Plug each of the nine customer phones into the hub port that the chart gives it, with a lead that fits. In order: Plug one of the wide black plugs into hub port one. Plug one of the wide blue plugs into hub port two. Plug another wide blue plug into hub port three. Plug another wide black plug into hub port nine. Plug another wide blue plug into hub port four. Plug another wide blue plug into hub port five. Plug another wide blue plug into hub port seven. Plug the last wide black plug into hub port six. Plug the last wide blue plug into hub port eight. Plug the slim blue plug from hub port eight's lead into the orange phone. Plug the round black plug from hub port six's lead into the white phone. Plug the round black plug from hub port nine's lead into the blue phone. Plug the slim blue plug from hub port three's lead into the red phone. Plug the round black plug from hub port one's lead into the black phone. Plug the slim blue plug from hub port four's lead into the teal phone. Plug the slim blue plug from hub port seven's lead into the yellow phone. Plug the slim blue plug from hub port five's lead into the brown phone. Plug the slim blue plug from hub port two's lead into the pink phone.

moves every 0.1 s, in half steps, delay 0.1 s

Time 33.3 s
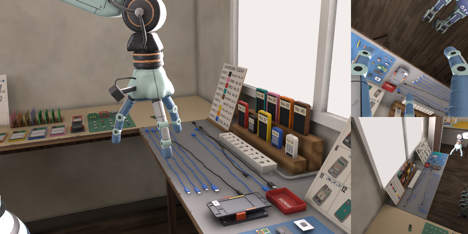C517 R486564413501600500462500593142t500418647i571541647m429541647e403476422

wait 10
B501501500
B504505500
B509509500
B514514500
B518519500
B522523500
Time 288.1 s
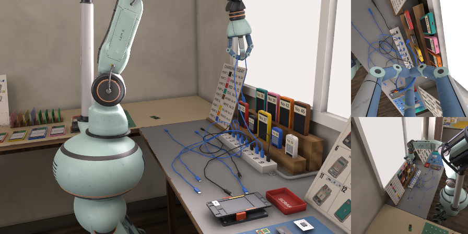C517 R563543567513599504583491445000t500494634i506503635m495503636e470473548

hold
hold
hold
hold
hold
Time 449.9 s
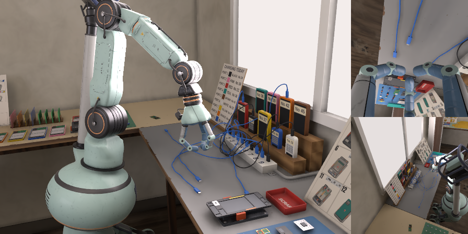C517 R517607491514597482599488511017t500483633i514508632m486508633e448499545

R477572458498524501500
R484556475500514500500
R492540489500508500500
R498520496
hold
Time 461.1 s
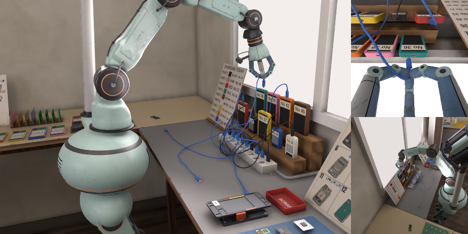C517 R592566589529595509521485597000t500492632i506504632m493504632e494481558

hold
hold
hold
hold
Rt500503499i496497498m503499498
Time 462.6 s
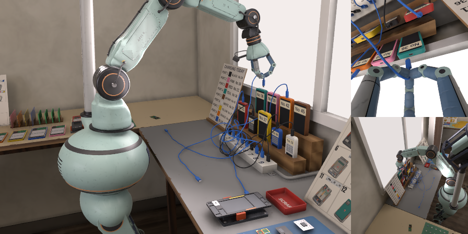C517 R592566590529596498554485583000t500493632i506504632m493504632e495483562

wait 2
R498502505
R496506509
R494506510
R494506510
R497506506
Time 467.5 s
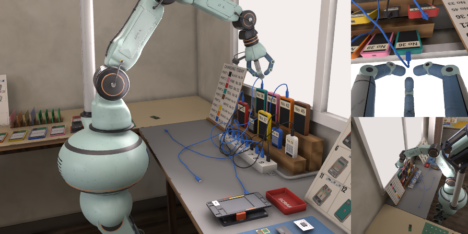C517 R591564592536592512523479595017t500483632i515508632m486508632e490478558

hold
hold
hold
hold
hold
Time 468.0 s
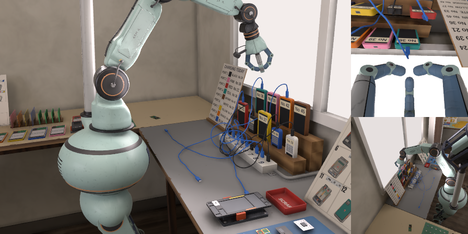C517 R590559592534593516514478597018t500483632i515508632m486508633e489477557

hold
R499502498
hold
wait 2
R487494498
R468488495
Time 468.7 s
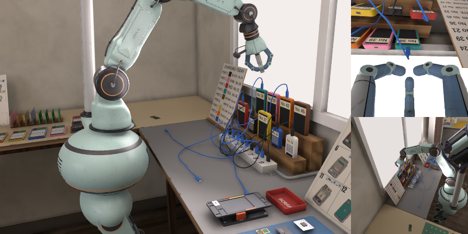C517 R590559591534593516514478597018t500483632i515508632m486508633e488477557

R440486494
R419486494
R404490495
R396496497
R395502500
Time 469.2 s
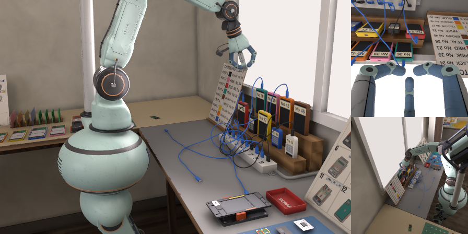C517 R569556590535592516514478597018t500483632i515508632m486508633e473469553

R394506502
R394508505
R396510509
R398514514
R399514518
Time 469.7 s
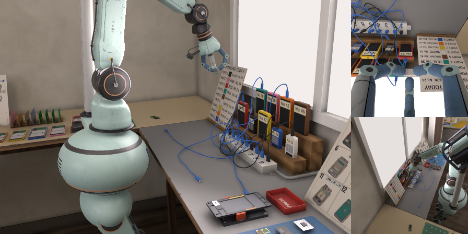C517 R540558591535592516514478597018t500483632i515508632m486508633e450462546

R403514518
R411514516
R433510511
R457506509
R480504506
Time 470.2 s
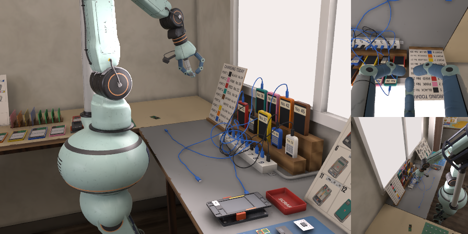C517 R517561595535592516514478597017t500483632i515508632m486508633e437462537

R495502503498500501500
hold
hold
hold
hold
R499504498
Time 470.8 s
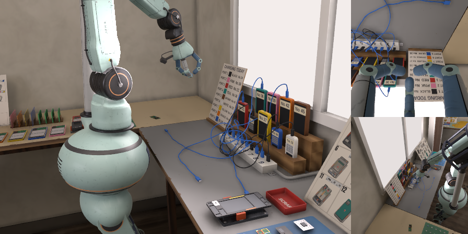C517 R516561595534593515514479597017t500483632i515508632m486508633e436462536

R497516499e500510500
R497530499501500502500e502526499
R496544497e502542499
R496546497e502548499
R500546500e502546499
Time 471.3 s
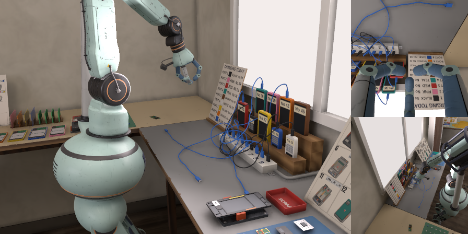C517 R515570595533593515515479597017t500483632i515508632m486508633e437467536

R504542503e499544498
R504536503e498542496
R500536500e499542498
R500536500e499540498
R503538501e499540498
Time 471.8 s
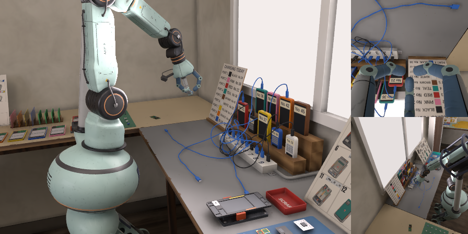C517 R515581595533593515514479597017t500483632i515508632m486508633e437479536

R503536501499500498500e499540498
R503536501e499540498
R500538500e499540498
R500538500e499538498
R501536502e499538498
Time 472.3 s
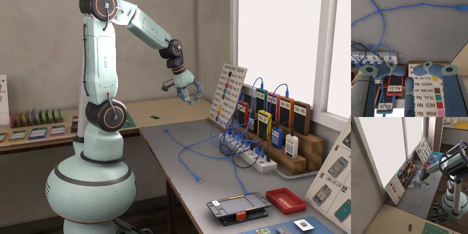C517 R515592595534593515514479597017t500483632i515508632m486508633e437490535

R501528502e495538496
R500516500e495524496
hold
hold
R502502499
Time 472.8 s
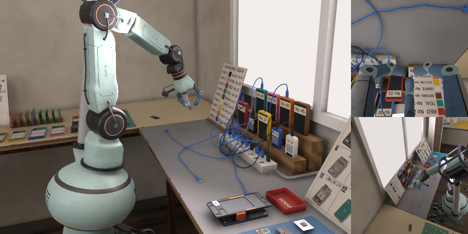C517 R516596595534593515514479597017t500483632i515508632m486508633e436498534

hold
hold
R497502504500496500500
R493502508500492500500
R486504512498484501500
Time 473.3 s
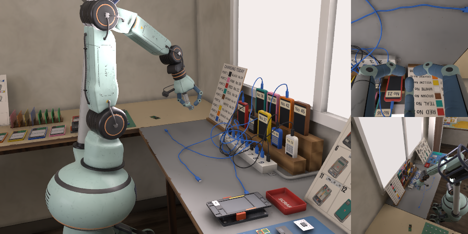C517 R515596596534593516512479597017t500483632i515508632m486508633e437497535

R478506519498474501500
R473506526499468503500
R472506529497466504500
R470506530497464504500
R470508528497464504500
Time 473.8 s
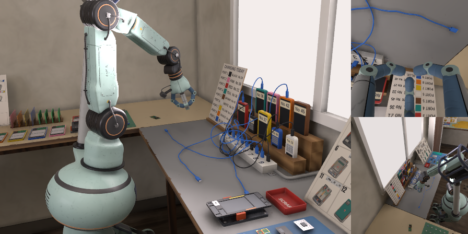C517 R509598602527594522487481597017t500483632i515508632m486508633e437497534

R470508528497464504500
R470506530497464504500
R470506530497466504500
R472510529497466504500
R473514526497464504500
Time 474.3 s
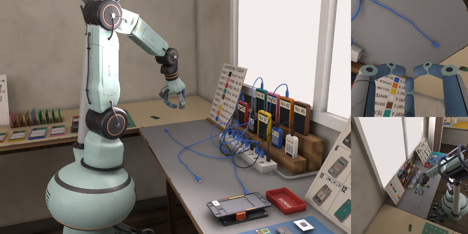C517 R500600610517595526455483588017t500483632i515508632m486508633e440498535

R477520524498464501500
R478524523498464501500
R479530520496466502500
R479532520496466500500
R481532519497464499500
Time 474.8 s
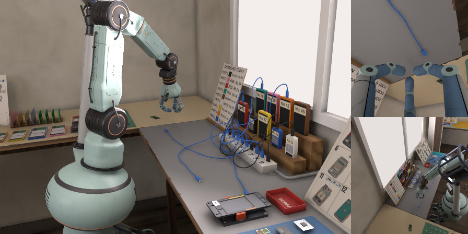C517 R493606616507596527429486569017t500483632i515508632m486508633e445498540

R481532519498464501500
R481532519498464501500
R481532519496466500500
R479532520496466500500
R483536518498468501500
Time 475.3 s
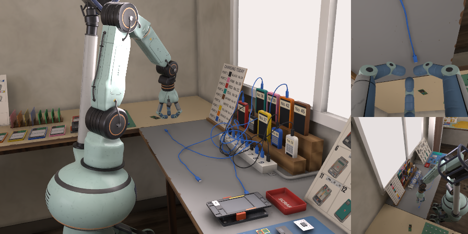C517 R487615622498597524410488541017t500483632i515508632m486508633e451500548

R485540515498472501500
R489538508498482501500
R494530506500490500500
R498520501
hold
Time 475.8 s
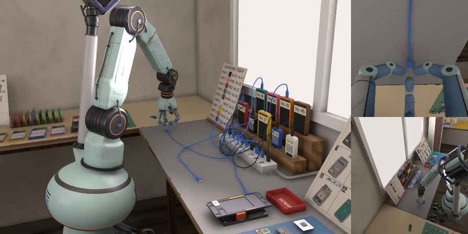C517 R484625625493597522404488523017t500483632i515508632m486508633e457502557

R500500500
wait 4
R501500502
hold
hold
R500502500
R498516501
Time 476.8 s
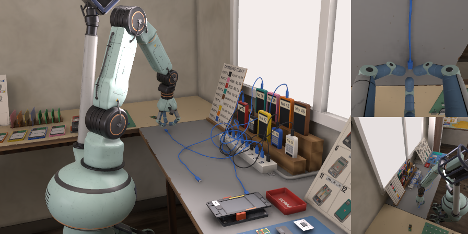C517 R484625625494597522404488524017t500483632i515508632m486508633e458503557

R497532504
R497540504500498500500
R498538501
R500528500
R500516500
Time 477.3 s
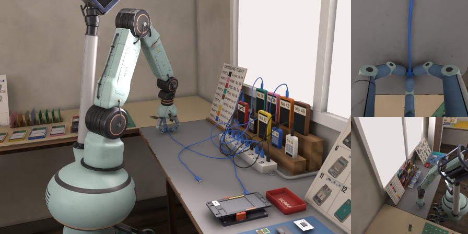C517 R484633625493597522403488523017t500483632i515508632m486508632e461505563

R499512498
Rm499500502
Rt500502499i497498498m502498500
Rt500504498i494497497m505497498
Rt500506497i492496495m507495497
R499510498t500503499i495497497m505497499
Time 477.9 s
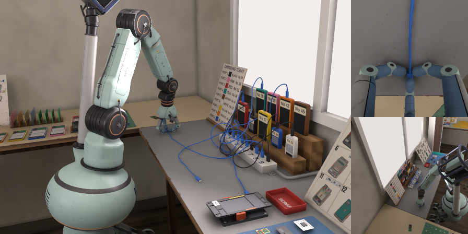C517 R484634626494597523403489523013t500485631i512507630m487508629e462506563

R500510500t500502500i495497498m503498501
Ri496497499
hold
Rt500502500
R500508500i496496498m500500503
R500506500
hold
R498504501
Rt500503499i495495497m500500502
hold
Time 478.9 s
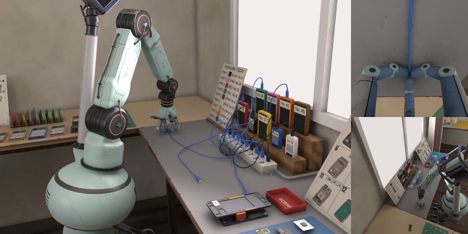C517 R484634625494597522403489523004t500489630i510506630m493504627e462506563

R501502502
R501496502
R498486501
R498472501i497496498m501500502
R500460500t500502500i498498499
R502458499
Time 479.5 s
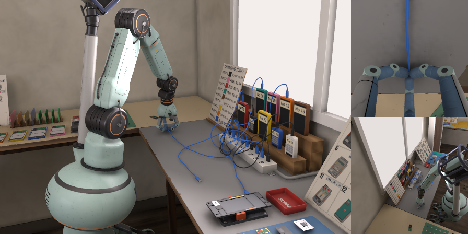C517 R484631625494597522403488523002t500490630i508505630m493504629e460504561

R500460500i497498498
R500476500t500502499i496498498m501499500
hold
Rt500503499
hold
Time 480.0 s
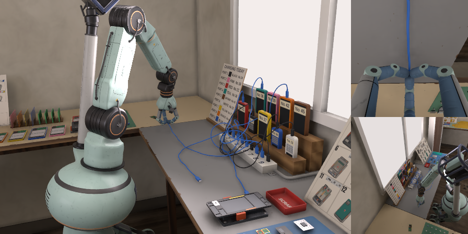C517 R484623625494597522403488523002t500490631i508505631m493504630e457502556

Rm502499500
R500498500
R502484499497502499500
R508468493497506499500
R522452481496516500500
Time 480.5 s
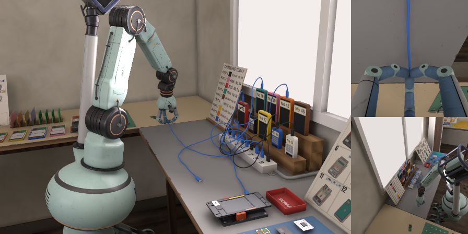C517 R484622625494597521403489523001t500490632i508505632m494504630e456502556

R537440467494524501500
R551440455489530501500t500504498i495497497m502499499
R560442447487534500500i494496496m503498498
R563446443487534500500t500505497
R564446443488536502500i493495495m504497497
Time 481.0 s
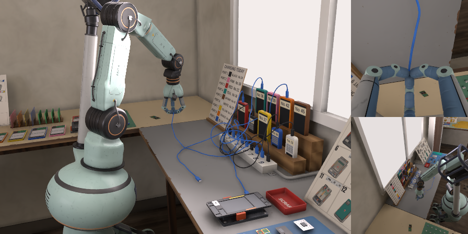C517 R495607615497599516412490546001t500491632i508505632m494504630e451499547

R564448443488536502500
R564446443487536500500t500505497
R563446443487536500500
R563448443487536500500
R566452442488534502500
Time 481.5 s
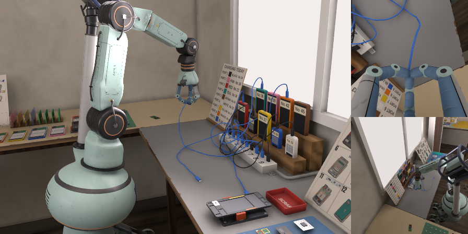C517 R513592599499600506432495573001t500491632i508505632m494503630e449499545

R567458439488534502500
R568470436488536504500
R570478433490536507500
R573484429490536507500
R570488428490534507500
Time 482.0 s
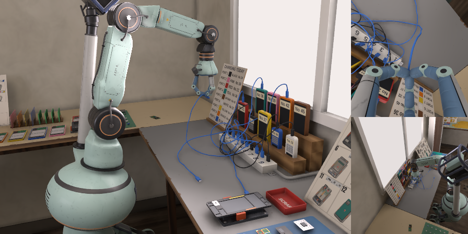C517 R531581582495600497460501592001t500491632i508505632m494503630e457501548

R569488429490534507500
R572486427490536507500
R571488430490534507500
R571490430490534507500
R569498433493532508500
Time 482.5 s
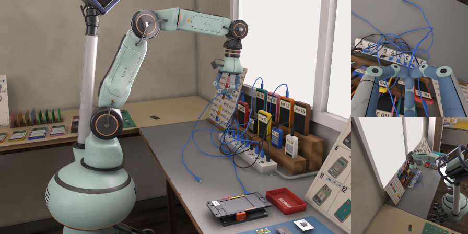C517 R551577562485599492492507599001t500491632i508505632m494503630e475508550

R566512442493530508500
R562538460494526506500
R559560475496520505500
R548562488497512504500
R539558497498508501500
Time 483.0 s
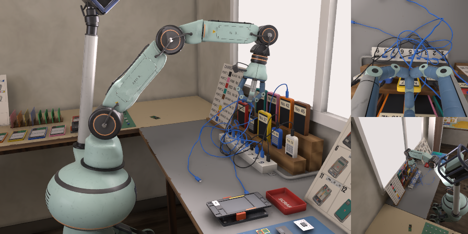C517 R568584548476597492518512598001t500491632i508505632m494503630e496523547

R531538504500504496500i494496495m503498498
R527520508501500490500t500504498i495497496m502499499
R523502508506498481500
R517492507508500473500
R516488505510500467500i494496496m503498498
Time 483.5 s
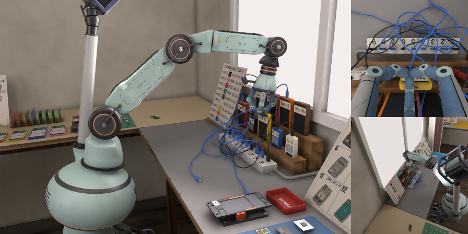C517 R577593549482598495522509597001t500491632i508505632m494504630e502528546

R516490505511500465500t500504497m504498498
R516494505511500462500t500505496i493495494m505497497
R516494505511500465500
R516494505508500468500t500506496
R516498505509500470500t500505497i494495495m504498497
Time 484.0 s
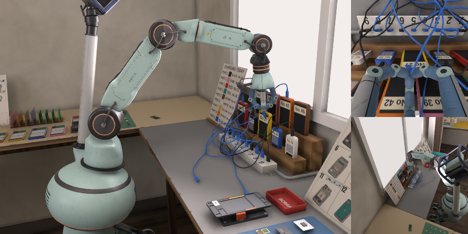C517 R582591551513599504522493597000t500491632i507506633m494503631e488516545

R514500506507498476500t500503498i496496497m501499499
R511498503505500484500
R503498501502500495500
R494496497497500504500m502499498
R488486495496500514500t500504498i495496496
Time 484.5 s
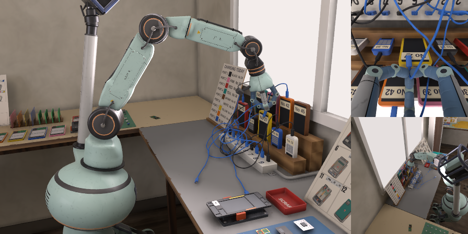C517 R586590552531595509520484597001t500491632i508505633m494503631e481511545

R489476497496500518500m503499498
R497468499495500521500i495496496
R505466502494500522500t500504498i494496496m504498498
R512476505494500519500t500504497m505498497
R512490505494500514500t500505497i493495495m506497496
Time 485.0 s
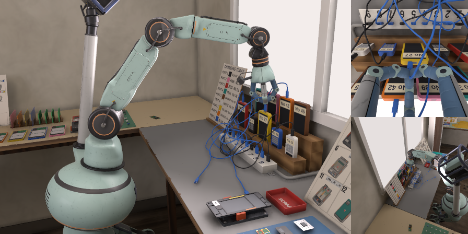C517 R584583551515599505522492597000t500492632i507505632m494503631e487515545

R507498501498500508500
Rt500503498i495496496m503499498
Rt500502499i497497498m501500499
hold
hold
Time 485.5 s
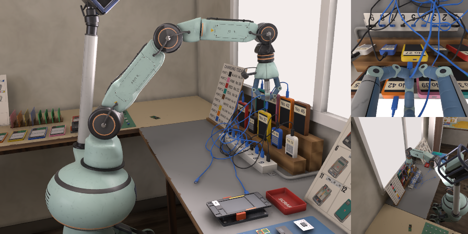C517 R585582551509600503522495597000t500493632i507505632m494503631e493520545

hold
Rt500502499m502499499
hold
hold
hold
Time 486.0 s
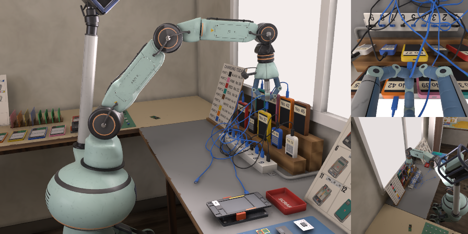C517 R585582551509600503522495597000t500492632i507505633m494503631e493520545

hold
hold
hold
hold
hold
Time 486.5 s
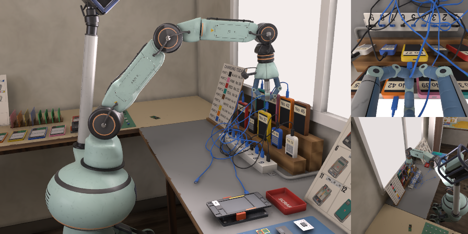C517 R585582551509600503522495597000t500492632i507505633m494503631e493520545

hold
hold
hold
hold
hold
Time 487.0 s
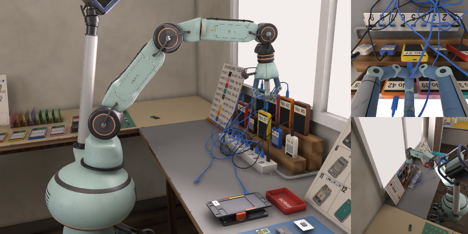C517 R585582551509600503522495597000t500492632i507505633m494503631e493520545

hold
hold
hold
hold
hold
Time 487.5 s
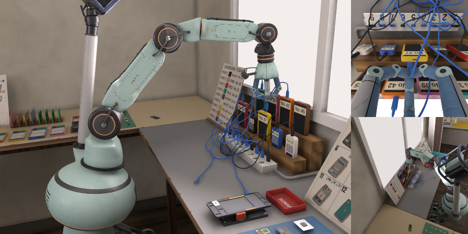C517 R585582551509600503522495597000t500492632i507505633m494503631e493520545

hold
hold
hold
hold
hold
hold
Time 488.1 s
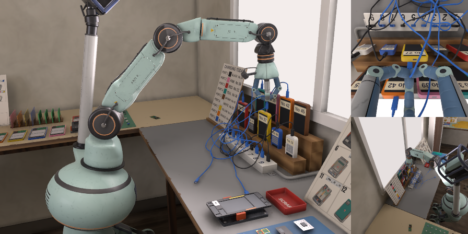C517 R585582551509600503522495597000t500492632i507505633m494503631e493520545

R498502505500496500500
R496504514500492500500
R494504514500492500500
R495504512500492500500
R499504507
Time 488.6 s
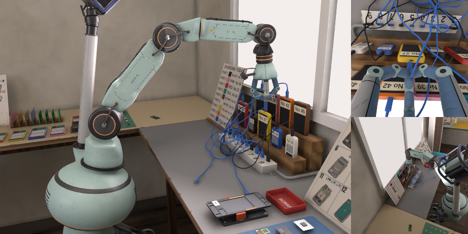C517 R584583554509600503518495598000t500492633i507505633m494503631e492519546

R500506504
R500506500
R500506500
R500506500
R500506500
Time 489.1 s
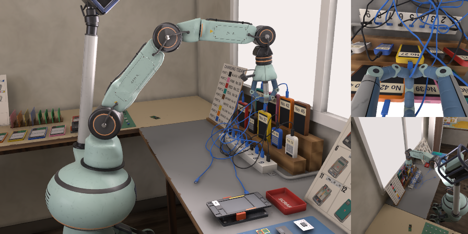C517 R584584554509600503516495599000t500492633i507505633m494503631e492519546

R502506504501500493500
R503508505504500486500t500503498i495497497m503499499
R502512504i495496496m504498498
R503514501501500497500t500504498i494496496
R503514501t500505497i493495495m505498497
